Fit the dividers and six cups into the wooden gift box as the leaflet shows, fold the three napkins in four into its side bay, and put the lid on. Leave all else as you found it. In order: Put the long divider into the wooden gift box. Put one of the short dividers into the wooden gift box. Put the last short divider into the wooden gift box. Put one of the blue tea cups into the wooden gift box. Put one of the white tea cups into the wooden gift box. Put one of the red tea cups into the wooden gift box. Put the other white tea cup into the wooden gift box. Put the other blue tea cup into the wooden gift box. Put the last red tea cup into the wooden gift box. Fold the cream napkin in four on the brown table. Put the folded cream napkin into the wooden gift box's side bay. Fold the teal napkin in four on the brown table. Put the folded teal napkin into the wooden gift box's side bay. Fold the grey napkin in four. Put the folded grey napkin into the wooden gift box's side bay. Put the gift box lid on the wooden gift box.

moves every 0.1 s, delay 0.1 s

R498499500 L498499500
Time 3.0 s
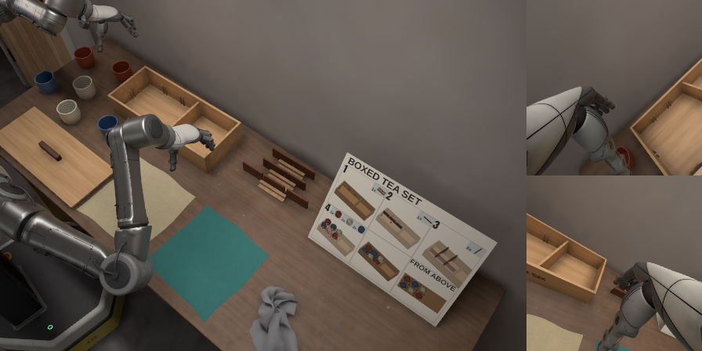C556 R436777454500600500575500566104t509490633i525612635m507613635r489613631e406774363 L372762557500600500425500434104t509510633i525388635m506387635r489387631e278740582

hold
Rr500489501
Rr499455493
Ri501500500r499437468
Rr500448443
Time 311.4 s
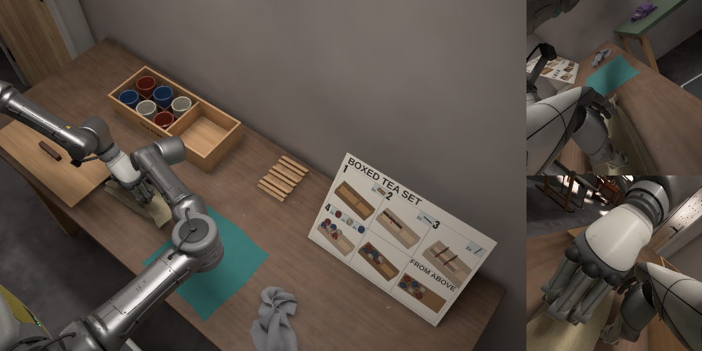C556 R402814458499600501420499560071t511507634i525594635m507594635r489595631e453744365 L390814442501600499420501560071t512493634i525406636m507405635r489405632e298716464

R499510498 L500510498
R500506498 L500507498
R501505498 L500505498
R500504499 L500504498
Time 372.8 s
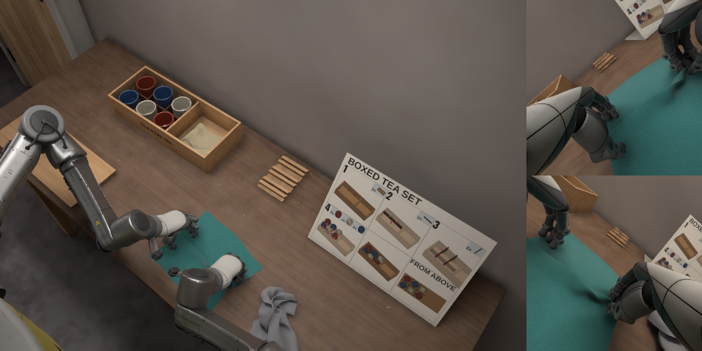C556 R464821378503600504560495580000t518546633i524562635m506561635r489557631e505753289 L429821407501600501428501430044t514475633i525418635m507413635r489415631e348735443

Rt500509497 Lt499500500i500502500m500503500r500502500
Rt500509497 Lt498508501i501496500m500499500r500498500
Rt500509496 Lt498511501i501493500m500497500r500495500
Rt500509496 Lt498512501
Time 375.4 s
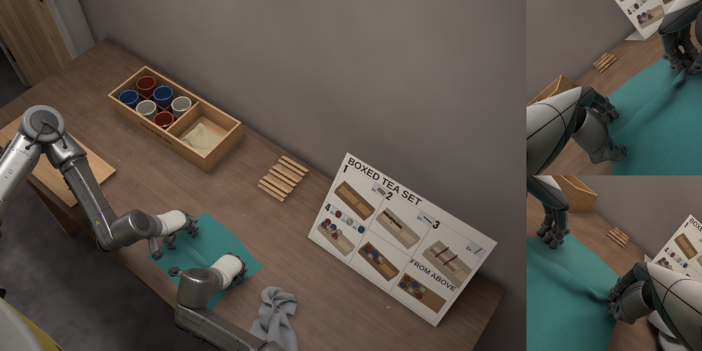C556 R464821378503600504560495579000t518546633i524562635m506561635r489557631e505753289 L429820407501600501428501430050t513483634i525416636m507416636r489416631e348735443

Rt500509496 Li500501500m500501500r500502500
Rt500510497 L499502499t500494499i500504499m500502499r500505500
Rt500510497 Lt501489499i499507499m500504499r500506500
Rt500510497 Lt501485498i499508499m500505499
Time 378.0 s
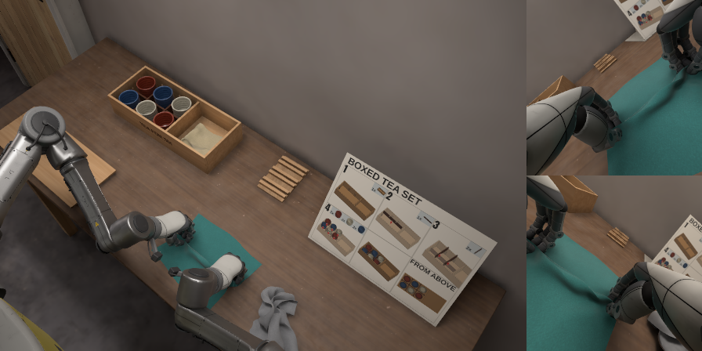C556 R464821378503600504560495579000t518545633i525561635m506561635r489556631e505753289 L429821407503600502428504431001t518455631i524439634m506437634r489438631e348737443

Rt501511496i499492497 Lt499496499i499504499m500502500r500502500
Rt501511496 L499500499501500499500t499495499i499504499m500502500r500502500
Rt501511496 L499500499501500499500t499495499m500502500
Rt501511496 L499500500502500499500t500495499i500505499m500502500r500502500
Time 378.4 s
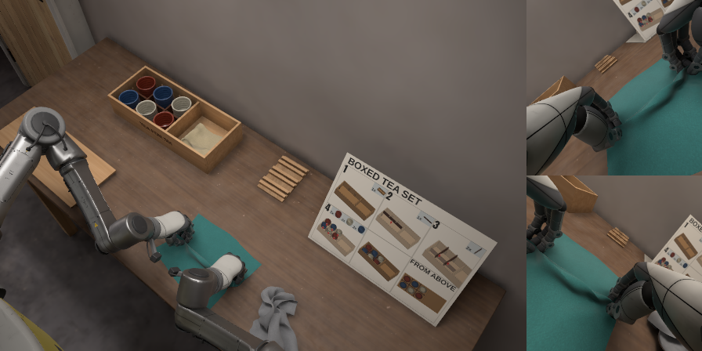C556 R464821378503600504560495579000t518545633i525561635m506560635r489556631e505753289 L429821407504600504428506431000t518454632i524439634m506439634r489441631e347738443

Rt501511496 L500500500502500498500t500495498i500506498
Rt501511496 Lt500494498m500502499r500502500
Rt501511496 Lt500494498i499506498
Rt501511496 Lt500494498
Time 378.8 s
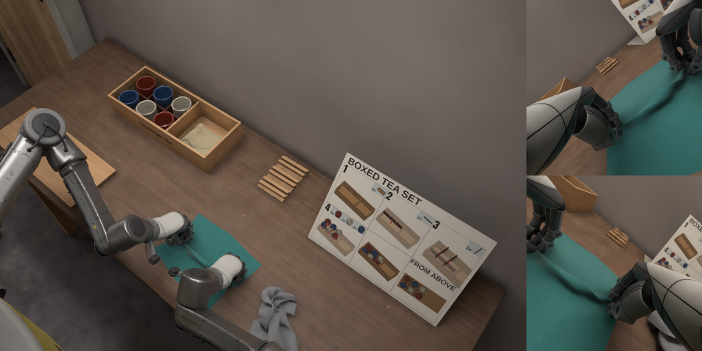C556 R464821378503600504560495579000t518545633i525561635m506560635r489556631e505753289 L429821407506600505428508431000t518454632i525440634m506441634r489443631e347738443

Rt501511496 Lt500494498m500501500
Rt501511496 L499501500t500494498
Rt501511496 Lt500494498
Rt501511496 Lt500494498
Rt501511496 Lt500494498
Rt501511496 Lt500494498
R499498500t501511496 L499499500t500494498
R499496500t501511496 L499497500t500494498
R499494499t501511496 L500495500t500494498m500502500r500501500
R499492499t501511496 L500492499t500494498i499506498
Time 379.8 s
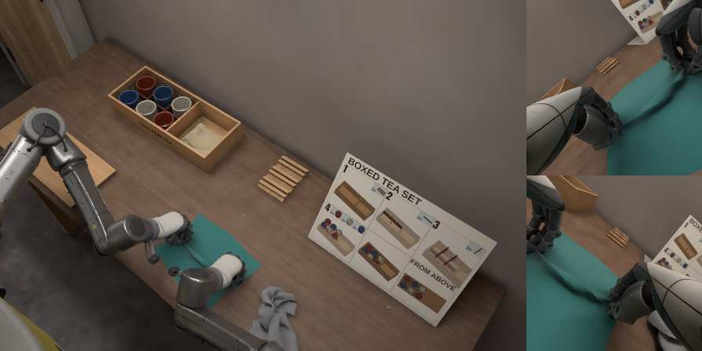C556 R464820378503600504560495579000t518545633i525561635m506560635r489556631e505752289 L429820407506600505428508431000t518454632i525440635m506441634r489443631e347738443

R499490500t501511496 L499490499t500493497i499507498
R499488500t501511496 L499488500t500493498
R499487500t501511496 L499487500t500493498e499488500
R499486499t501511496 L499486499t500492497m500502499r500501500e500488499
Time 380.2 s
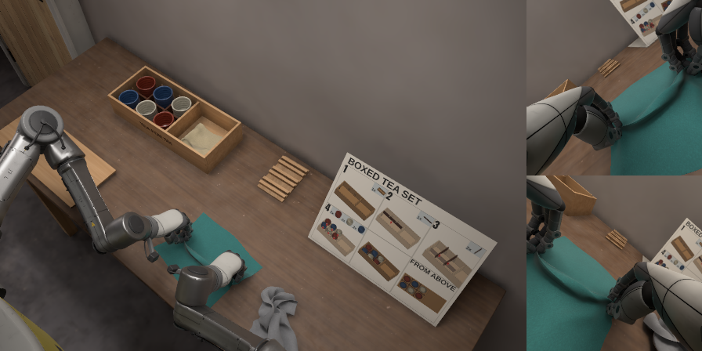C556 R464816378503600504560495579000t518545633i525561635m506560635r489556631e505749289 L429816407506600505428508431000t518454632i525441635m506442634r489444631e346734443

R500484499t501511496 L500484499t500492497i499507498e500486499
R500482499t501511496 L500482499t500492497
R499480500t501511496 L499480499t500492497
R499479500t501511496 L499480500t500492497i499507497r500501500
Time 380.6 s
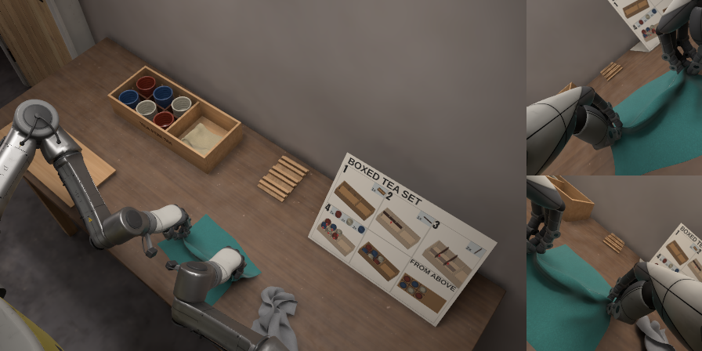C556 R464809378503600504560495579000t518545633i525561635m506560635r489556631e506744289 L429809407506600505428508431000t518454632i525441635m507442634r489445631e346728443

R499483500t501511496 L499484500t500492497m500503499
Rt501511496 L499492499t500492497
Rt501511496 Lt500492497
Rt501511496 Lt500492497
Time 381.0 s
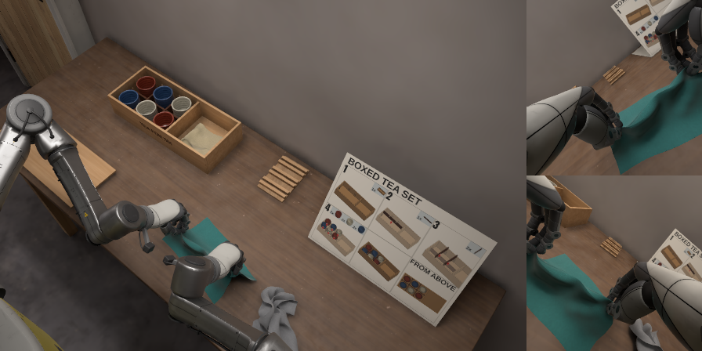C556 R464803378503600504560495579000t518545633i525561635m506560635r489556631e506741289 L429804407506600505428508431000t518454632i525441635m507442635r489446631e345725442

R499499499t501511496 Lt500492497
Rt501511496 Lt500492497
Rt501511496 Lt500492497
Rt501511496 Lt500492497
Rt501511496 Lt500492497
R499501500t501511496 L499500500t500492497
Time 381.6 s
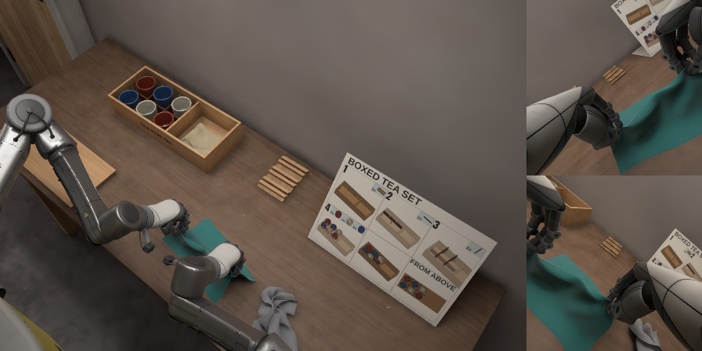C556 R464803378503600504560495579000t518545633i525561635m506560635r489556631e506741289 L429804407506600505428508431000t518454632i525441635m507442635r489446631e345725442

R499502500t501511496 L499502499t500492497
R499504499t501511496e500500502 L499505499t500492497
R500507499t501511496 L499508499499500501500t500492497
R500508500t501511496 L498509498t500492497
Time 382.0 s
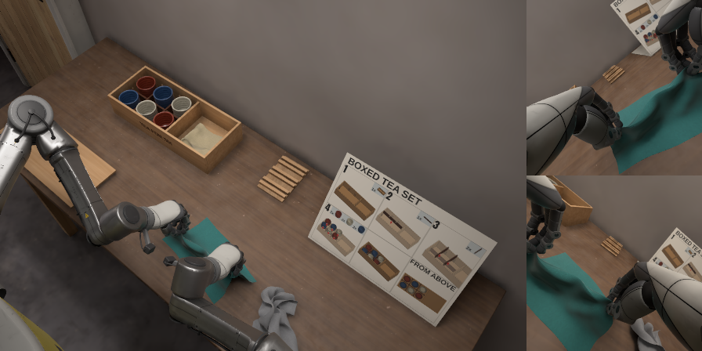C556 R464806378503600504560495580000t518545633i525561635m506560635r489556631e506742289 L429807407505600504428507431000t518454632i525441635m507442635r489446631e345727443

R499509499t501511496 L498509498499500501500t500492497
R499509499t501511496 L498510499t500492497e503505500
R499509499t501511496 L498510499499500501500t500492497
R499510499t501511496 L498511499t500492497
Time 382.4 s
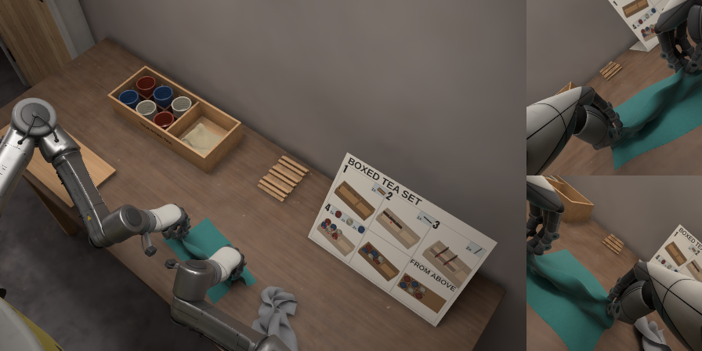C556 R464810378503600504560495579000t518545633i525561635m506560635r489556631e506745289 L428811407504600503428505431000t518454632i525441635m507442635r489446631e346729443

R499510500t501511496 L498511498499500501500t500492497
R499509500t501511496 L498510498499500501500t500492497
R499509499t501511496 L498510499499500501500t500492497
R499509499t501511496 L498510499t500492497
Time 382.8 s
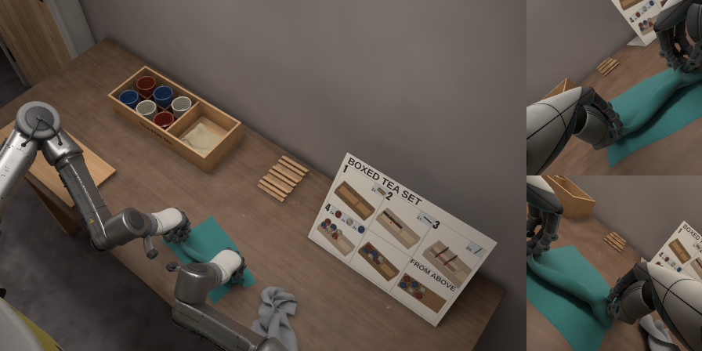C556 R464814378503600504560495580000t518545633i525561635m506560635r489556631e505749289 L428816406502600502428503431000t518454632i525441635m507442635r489446631e347733443

R499508499t501511496 L498509498499500501500t500492497
R499507499t501511496 L499507498t500492497
R499505500t501511496 L499505499t500492497
R499502500t501511496 L499505499t500492497
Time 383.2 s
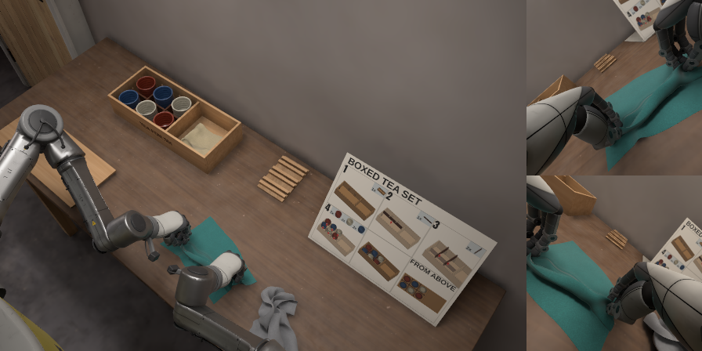C556 R464818378503600504560495579000t518545633i525561635m506560635r489556631e505751289 L428819406501600501428501431000t518454632i525441635m507442635r489446631e347736443

Rt501511496 L499505500t500492497
Rt501511496 L499503500t500492497
Rt501511496 Lt500491497i498507498
Rt501511496 Lt500491497
Rt501511496 Lt500491497
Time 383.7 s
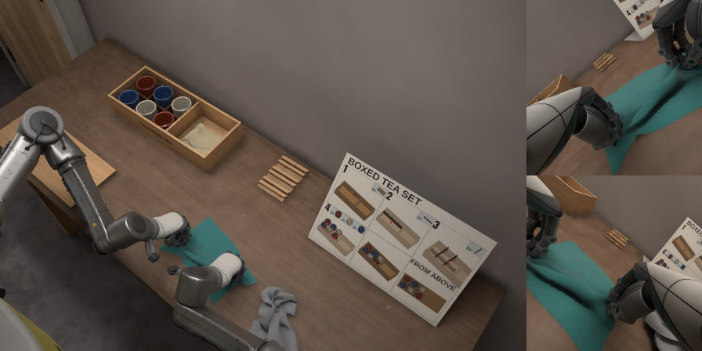C556 R464818378503600504560495579000t518545633i525561635m506560635r489556631e505751289 L428820406501600501428501431000t518454633i525441635m507442635r489446631e347737443

Rt501511496 Lt500491497
Rt501511496 Lt500491497
Rt501511496 Lt500492497
Rt501511496 Lt500498499i499502499m500499500r500496500
Rt501511496 Lt499506501i500496500m500495500r500491500
Rt501511496 Lt498509501i500494500m500493500
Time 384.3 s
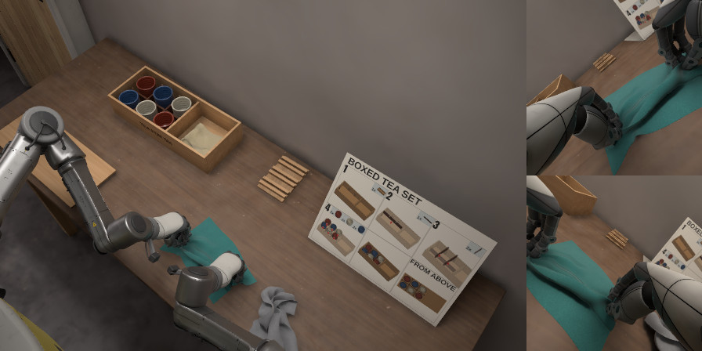C556 R464818378503600504560495579000t518545633i525561635m506560635r489556631e505751289 L428820406501600501428501431001t517457633i524440635m507439635r489440631e347737443

Rt501511496 Lt498510502i500493501m500494501r500492500
Rt501511496 Lt498508502i500493501r500496500
Rt501511496 Lt498509501i501493501m500498500r500496500
Rt501511496 Lt498510501i501492501m500497500r500497500
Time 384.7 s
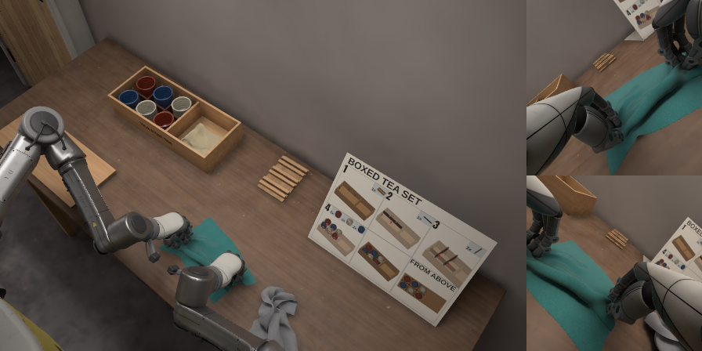C556 R464818378503600504560495579000t518545633i525561635m506560635r489556631e505751289 L428820406501600501428501431014t516464634i525433635m507434635r489433631e347737443

Rt501511496 Lt498510501i500497500
Rt501511496
Rt501511496 Lt499508500i500498500m500497500r500497500
Rt501511496 Li500499500
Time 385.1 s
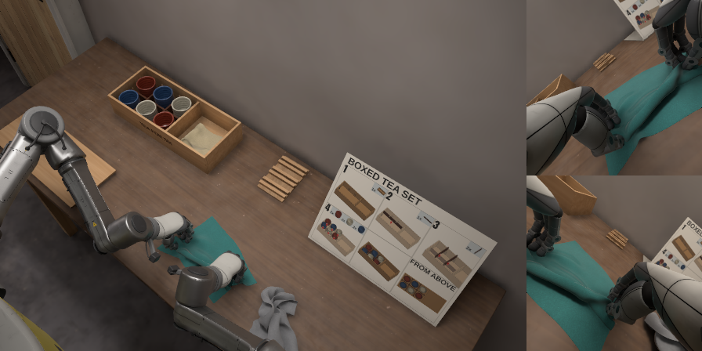C556 R464818378503600504560495579000t518545633i525561635m506560635r489556631e505751289 L428820406501600501428501431022t515469634i525430635m507432635r489431631e347737443

Rt501511496 Lt499508500i500498500m500497500r500496500
Rt501511496 Lt499507501i500498500m500497500r500497500
Rt501511496 Lt499508500i500495500m500495500r500496500
Rt501511496 Lr500497500
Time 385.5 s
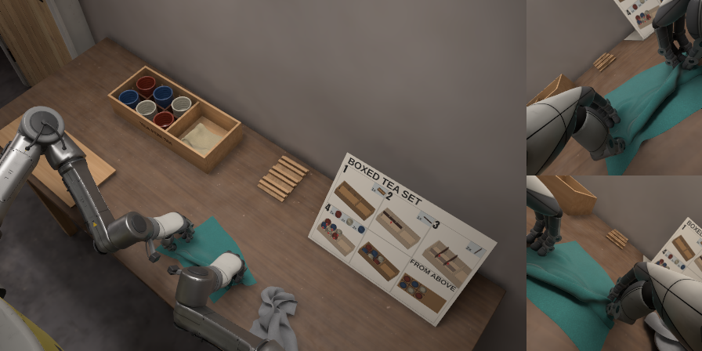C556 R464818378503600504560495579000t518545633i525561635m506560635r489556631e505751289 L428820406501600501428501431032t514476634i525427635m507427635r489427631e347737443

Rt501511496 Lt499506500i500496500m500496500r500496500
Rt501511496 Lt499505500i500496500m500497500r500496500
Rt501511496 Lt499506500i500494500m500495500r500495500
Rt501511496 L499501500i500494500
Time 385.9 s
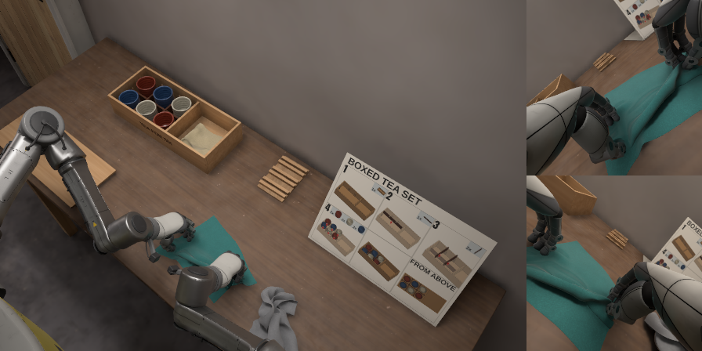C556 R464818378503600504560495579000t518545633i525561635m506560635r489556631e505751289 L428821406501600501428501431043t513481633i525421635m507422635r489421631e347737443

Rt501511496 Lt499506500i500494500m500496500r500496500e501499500
Rt501511496 Lt499506501i500493501m500496501r500497500
Rt501511496 Lt499507501i500493501m500494501r500496500
Rt501511496 L498501499t499508501i500493500m499493501r500496500
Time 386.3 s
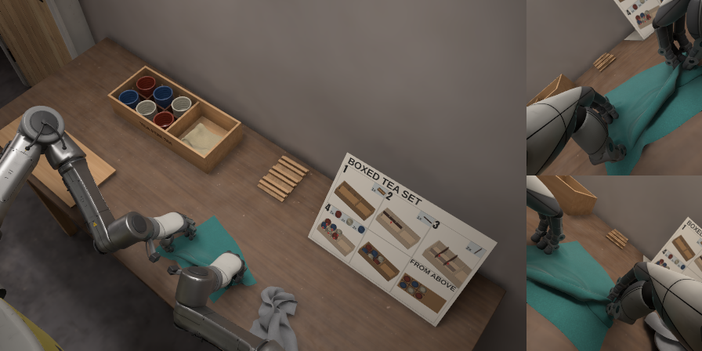C556 R464818378503600504560495579000t518545633i525561635m506560635r489556631e505751289 L428820406501600501428501431053t513485634i525414636m507417635r489416631e347736443

Rt501511496 Lm499494500
Rt501511496 Lt499505500i500498500
Rt501511496 Lt499506500m500495500r500497500
Rt501511496 Li500502500m500496500
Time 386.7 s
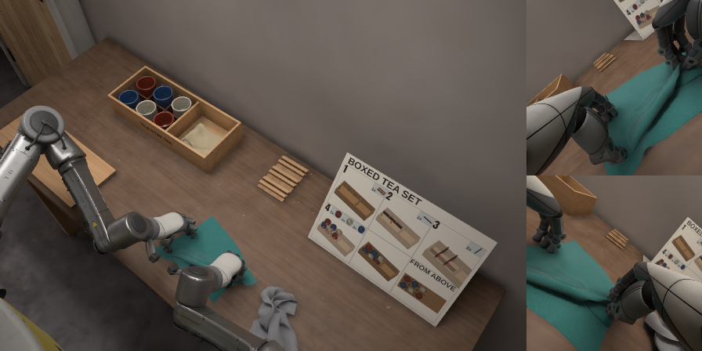C556 R464818378503600504560495579000t518545633i525561635m506560635r489556631e505751289 L428820406501600501428501430059t512487634i525411636m506412635r489414631e347736443

Rt501511496 Lt499508500i500499500m500493500r500496500
Rt501511496
Rt501511496 Lt499509499i500496500m500494500r500496500
Rt501511496 Lt499508499
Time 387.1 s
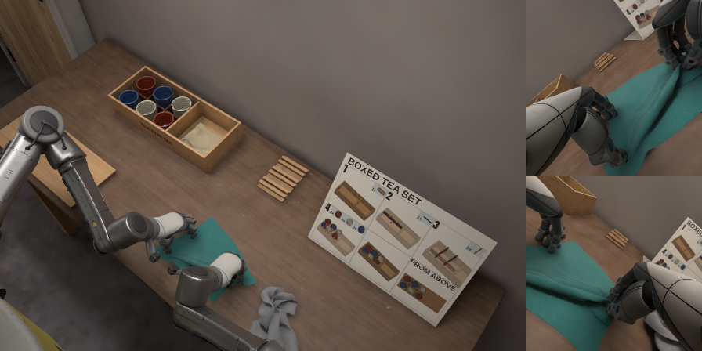C556 R464818378503600504560495579000t518545633i525561635m506560635r489556631e505752289 L428820406501600501428501430067t512491634i525410636m506406635r489409631e348736443

Rt501511496 Lt499509499i500495500m501494500r500495500
Rt501511496 Lt499507499i500495500
Rt501511496 Lt499508499i500493500m501493500r500495500
Rt501511496 Li500493499
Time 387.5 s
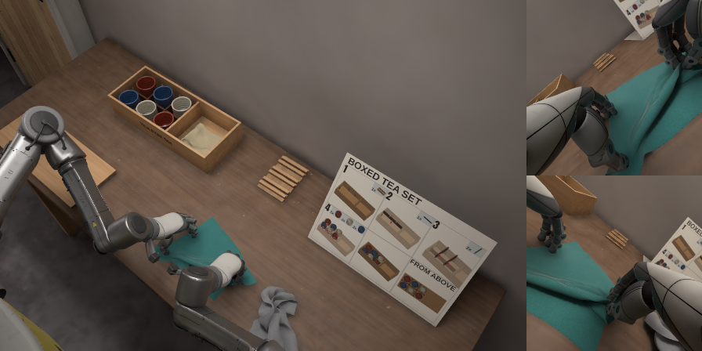C556 R464818378503600504560495580000t518545633i525561635m506560635r489556631e505751289 L428821406501600501428501430078t511498633i525404636m507401635r489404631e347736443

Rt501511496 L499501500t499508499i500492499m500493500r500495500
Rt501511496 Li500497500
Rt501511496 Lt499508500i500498501m499493500r500495500
Rt501511496 Lt500502501m499494500r500497500
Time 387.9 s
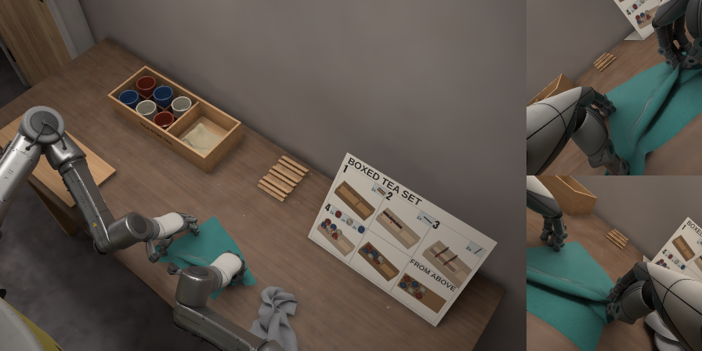C556 R464818378503600504560495579000t518545633i525561635m506560635r489556631e505751289 L428821406501600501428501430093t510506633i525398635m507395635r489399632e347736443

Rt501511496 Lt500499501i500497500m499494500r500496500
Rt501511496 Lt501496501
Rt501511496 Lt500499501i500495500m500495500r500495500
Rt501511496 Li500496500
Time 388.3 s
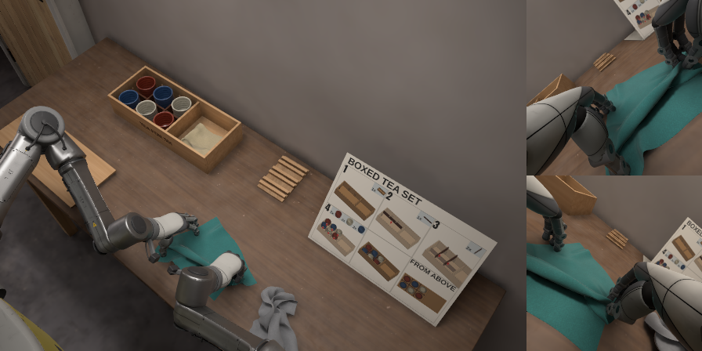C556 R464818378503600504560495579000t518545633i525561635m506560635r489556631e505751289 L428821406501600501428501430098t509506634i525393636m506389635r488394632e347736443

Rt501511496 Lt500501500i500497500m500496500r500496500
Rt501511496 Lt500502500i500498500m500497500r500497500
Rt501511496 Lt499505499i500497499m500497500r500496500
Rt501511496 Lt499505498i500497499
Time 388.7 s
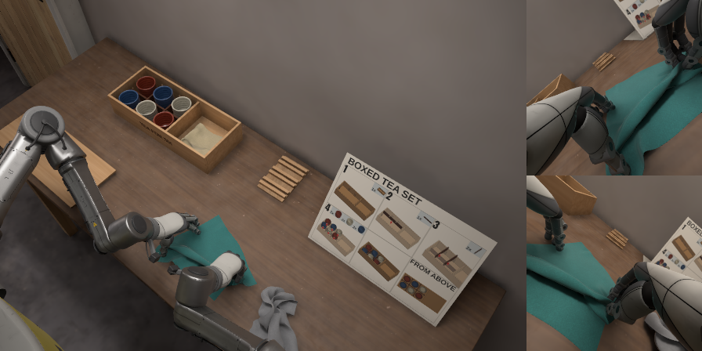C556 R464818378503600504560495579000t518545633i525561635m506560635r489556631e505751289 L428821406501600501428501431104t509508634i525389635m506385635r488389632e347736443

Rt501511496
Rt501511496 Lt500502499m500499501
Rt501511496 Lm500500501
Rt501511496 Lt500499501i500497499m500501501
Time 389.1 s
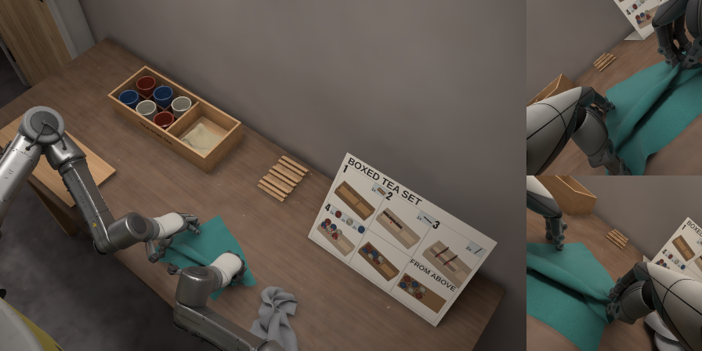C556 R464818378503600504560495579000t518545633i525561635m506560635r489556631e505751289 L428821406501600501428502430104t509512632i525389635m506384635r488387632e347736443

Rt501511496 Li500498499m500502500
Rt501511496
Rt501511496 Lm500503500
Rt501511496
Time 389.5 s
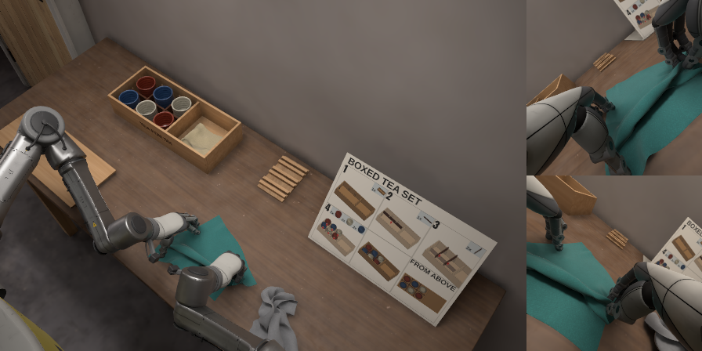C556 R464818378503600504560495579000t518545633i525561635m506560635r489556631e505751289 L428821406501600501428502430104t509511633i524391636m506385635r488387632e347736443

Rt501511496
Rt501511496 Lt500498501i501495499m501503501
Rt501511496
Rt501511496 Li501495499
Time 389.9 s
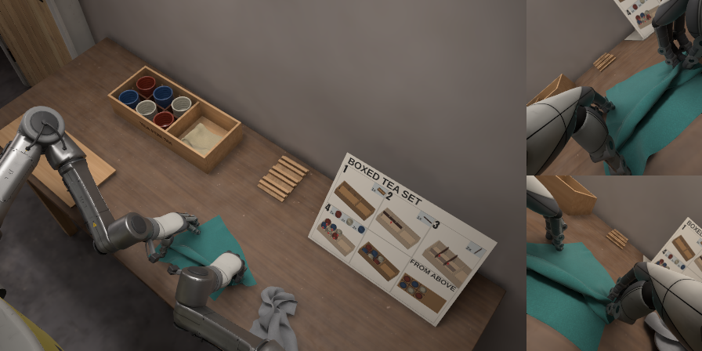C556 R464818378503600504560495579000t518545633i525561635m506560635r489556631e505751289 L428821406501600501428502430104t509510633i525387635m507386635r488387632e347736443

Rt501511496 L499498499i500499500
Rt501511496 L499496499i499501500
Rt501511496 L499493500i499502501m499501500
Rt501511496 L499489500t500497501i500503501r500501500
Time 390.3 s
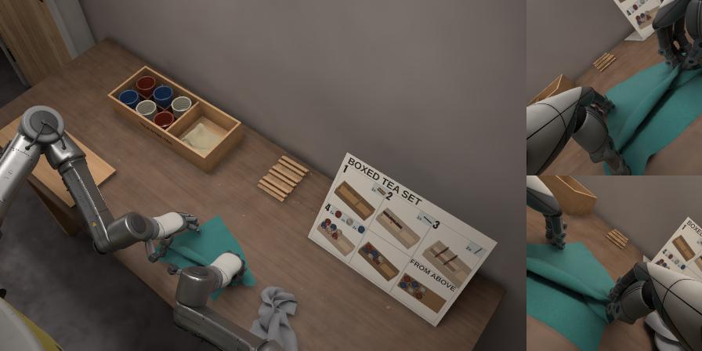C556 R464818378503600504560495579000t518545633i525561635m506560635r489556631e505752289 L427819406501600501428501430104t509509633i525387635m507389636r488387632e347735443

Rt501511496 L500488499t501494501i500506501m499504500r500504500
Rt501511496 L501488499t501491500i500509500m500507499r500508500
Rt501511496 L503490500500502500500t502490500i500510500m500510500r500510500
Rt501511496 L504493500500504500500t501492500i500510500m500510500r500510500
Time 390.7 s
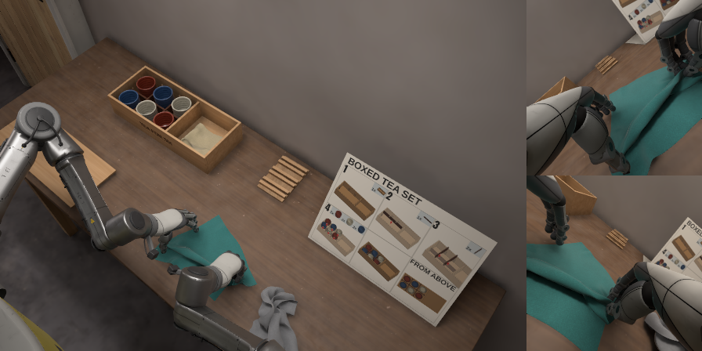C556 R464818378503600504560495579000t518545633i525561635m506560635r489556631e505751289 L428815406501600501427501431086t510499634i525398635m506396635r488396632e346732443

Rt501511496 L506495501500504500500t501492500i500505500m500510500r500510500e502492499
Rt501511496 L507497501500505500500t501496500i500504500m500505500r500504500
Rt501511496 L508498501500505500500i500504500m500505500r500504500
Rt501511496 L508499501500505499500i500501500m500501500r500503500
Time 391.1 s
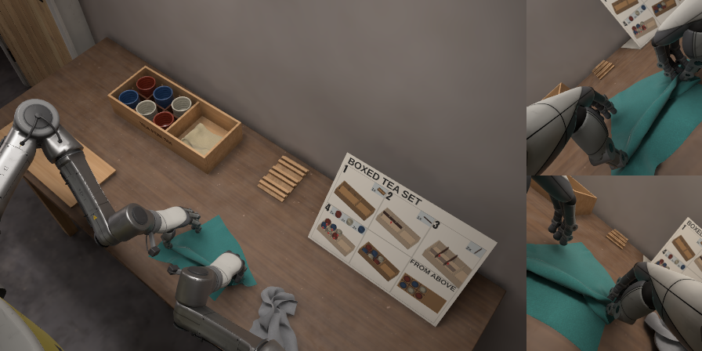C556 R464818378503600504560495579000t518545633i525561635m506560635r489556631e505751289 L431814406501600501423501437071t511493634i525405636m506405635r488404632e347730442

Rt501511496 L508498501500505499500t500495500i500503500m500502500
Rt501511496 L507498501500505500500t500499500
Rt501511496 L507498500500505500500t500498500m500502500
Rt501511496 L507498500500505499500t500501500m500501500
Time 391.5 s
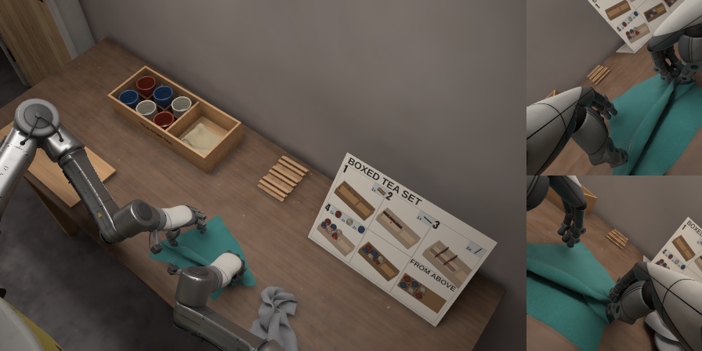C556 R464818378503600504560495579000t518545633i525561635m506560635r489556631e505751289 L436813407501600501417501444067t512490634i525407635m506407635r488407632e348729442

Rt501511496 L505499500
Rt501511496 L503499500500502500500
Rt501511496 L502502500
Rt501511496 L500505500
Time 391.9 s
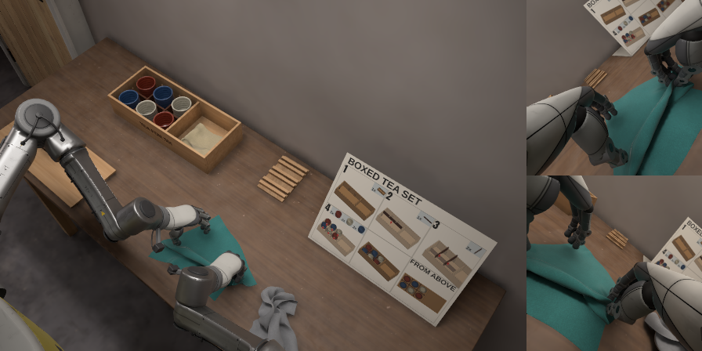C556 R464818378503600504560495579000t518545633i525561635m506560635r489556631e505751289 L437814407501600501416501446067t512491634i525407636m506407635r488407632e348729442

Rt501511496 L499507500
Rt501511496 L499508500
Rt501511496 L499508499
Rt501511496 L499507499
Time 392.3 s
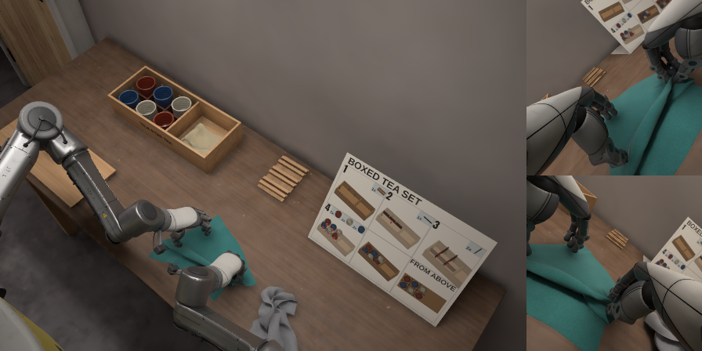C556 R464818378503600504560495579000t518545633i525561635m506560635r489556631e505751289 L437817407501600501416501446067t512491634i525407636m506407635r488407632e349732442

Rt501511496 L499506500
Rt501511496 L499505500
Rt501511496 L499504499
Rt501511496 L499504499e502501500
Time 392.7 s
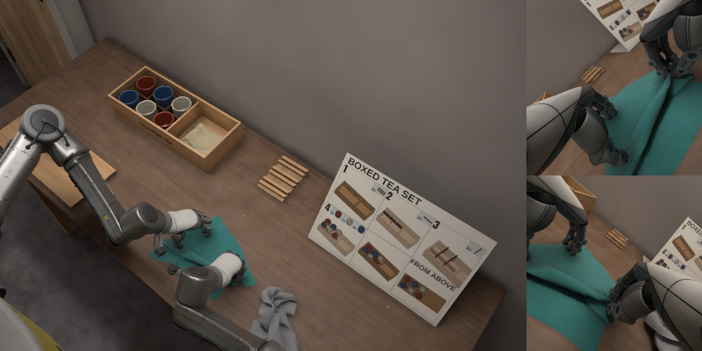C556 R464818378503600504560495579000t518545633i525561635m506560635r489556631e505751289 L437820407501600501416501446067t512491634i525407636m506407635r488407632e349735442

Rt501511496 L499503499
Rt501511496 L500502499
Rt501511496
Rt501511496
Rt501511496
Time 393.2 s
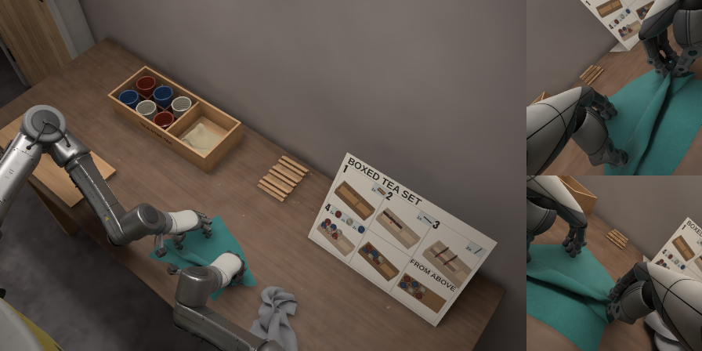C556 R464818378503600504560495579000t518545633i525561635m506560635r489556631e505751289 L437821407501600501416501446068t512492634i525407636m507408635r488407632e349735442

Rt501511496 Lm501499500
Rt501511496
Rt501511496 Lt500499499
Rt501511496 Li500501500m500501500r500501500
Rt501511496 L499502500t500498500r500503500
Rt501511496 L500501500t500492500i500505500m500503500r500507500
Rt501511496 L500501500t501486500i500508500m500505500
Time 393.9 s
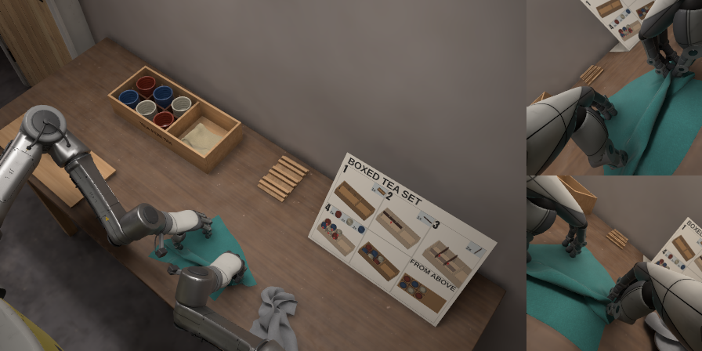C556 R464818378503600504560495579000t518545633i525561635m506560635r489556631e505751289 L438821407501600501416501446066t512491634i525409635m507409635r489410632e349735442

Rt501511496 L501501501t501484500i500509500m500505500r500504500
Rt501511496 Lt501485499i500508500m500506500r500504500
Rt501511496 L501502501t501487498i500508499m500506499r500506500
Rt501511496 L501502501t500493499m500506500r500508500
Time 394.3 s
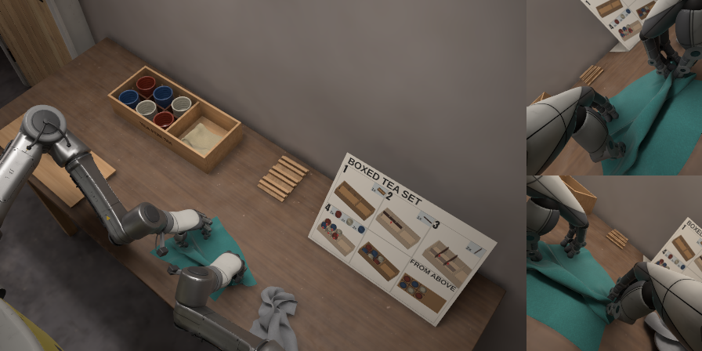C556 R464818378503600504560495579000t518545633i525561635m506560635r489556631e505751289 L438821408501600501416501446040t515474633i525419635m507416635r489417632e350735442

Rt501511496 L500501500t499498500m500505500r500507500
Rt501511496 L500501500t499503500i500501500m500502500r500503500
Rt501511496 L501501501t499506501i500499501m500500501r500498500
Rt501511496 Lt499508502i500496501m500498501r500495500
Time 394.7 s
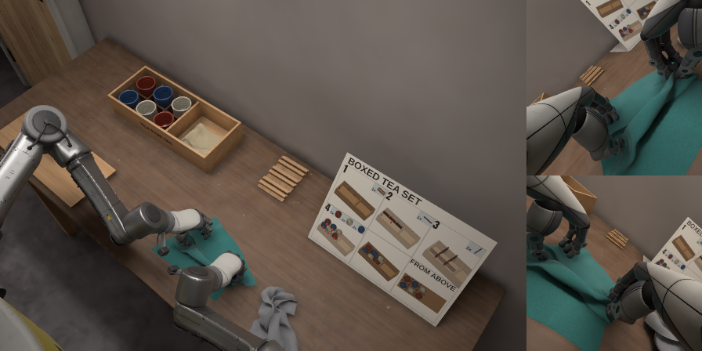C556 R464818378503600504560495579000t518545633i525561635m506560635r489556631e505751289 L439821408501600501416502446036t515473633i525422635m507420635r489422632e350735442

Rt501511496 L500501501t499506502i500497501m500499501r500497500
Rt501511496 L500501501t499505501
Rt501511496 L500502501t500502500i500501500m500501500r500502500
Rt501511496 L500502501i500502500m500502500
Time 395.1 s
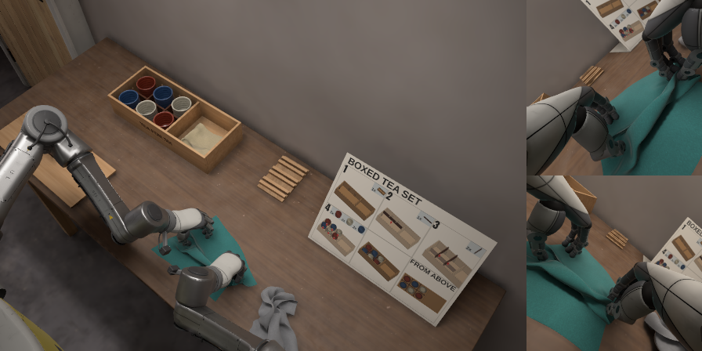C556 R464818378503600504560495579000t518545633i525561635m506560635r489556631e505751289 L440820409501600501416501446041t514477634i525420636m507420635r489419632e350734442

Rt501511496 L500502501t500499500
Rt501511496 L501502501r500504500
Rt501511496 L501502501t501492499i500504499m500502499r500506500
Rt501511496 L500502501t501486498i500506499m500503499
